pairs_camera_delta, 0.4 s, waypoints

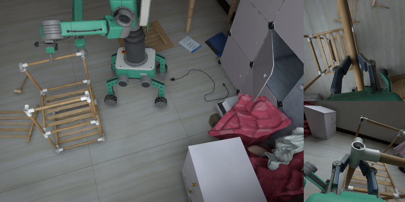R -489 -314 1815, 26 94 -21, -95 21 -21, 24. L -690 -290 1747, -23 59 77, -29 -80 53, 19. Base. Camera 1449, 0 -55 -83

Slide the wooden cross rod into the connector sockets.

R: position x=-5 y=-1 z=-1 rotation rx=-0.2 ry=+0.4 rz=+0.7 grip=-24 | L: position x=+7 y=-1 z=+3 rotation rx=+0.0 ry=+0.1 rz=-0.1 grip=-19 | base forward=+0 left=+0 turn_left=+0.0
